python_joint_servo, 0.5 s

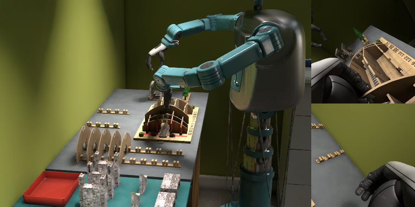R joints 73 73 -77 111 55 -57 46, 501 -358 194, 0 0 -100, 100 1 0, 26, tips 15 27 124, 24 67 126, 7 67 126. L joints 70 29 -85 84 102 -50 -55, 458 31 104, 2 -9 -100, 11 99 -9, 0, tips 15 -38 124, 24 -51 126, 7 -53 125. Torso joints 369. Base. Camera 563 2150 817, -2 -95 -31, -100 3 0
right.servo_j([1.269, 1.269, -1.342, 1.931, 0.967, -0.990, 0.800])
right.gripper.move(0.026)
right.move_thumb(0.015, 0.027, 0.124)
right.move_index(0.024, 0.067, 0.126)
right.move_middle(0.007, 0.067, 0.126)
left.servo_j([1.229, 0.506, -1.491, 1.464, 1.786, -0.873, -0.966])
left.gripper.move(0.000)
left.move_thumb(0.015, -0.038, 0.124)
left.move_index(0.024, -0.051, 0.126)
left.move_middle(0.007, -0.053, 0.125)
torso.move(0.369)
base.move(0.000, 0.000, 0.000)

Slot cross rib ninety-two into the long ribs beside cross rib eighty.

right.move_thumb(0.015, 0.026, 0.124)
right.move_middle(0.007, 0.067, 0.125)
left.servo_j([1.199, 0.493, -1.491, 1.433, 1.780, -0.860, -0.998])
left.move_thumb(0.017, -0.048, 0.121)
left.move_index(0.022, -0.045, 0.123)
left.move_middle(0.006, -0.048, 0.123)
